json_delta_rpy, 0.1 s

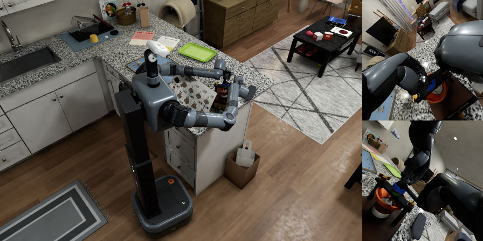R 709 109 211, 29 49 -82, 42 71 57, 0, tips 17 37 123, 24 49 123, 6 57 125, -14 43 56. L 669 175 221, 0 1 -100, -85 -53 0, 16, tips 18 -31 123, 25 -63 123, 6 -63 125, -13 -40 64. Base. Camera -354 -1154 1494, 31 63 -71, 89 -46 -2

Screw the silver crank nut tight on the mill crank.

{"left": {"position": {"x": 0.2, "y": 0.4, "z": 0.6}, "rotation": {"roll": 0.2, "pitch": 0.0, "yaw": -11.7}, "grip": 0.01, "thumb": {"thumb_x": -0.4, "thumb_y": -1.8, "thumb_z": -1.0}, "index": {"index_x": 0.0, "index_y": 1.6, "index_z": -1.1}, "middle": {"middle_x": 0.0, "middle_y": 1.0, "middle_z": -0.2}}}
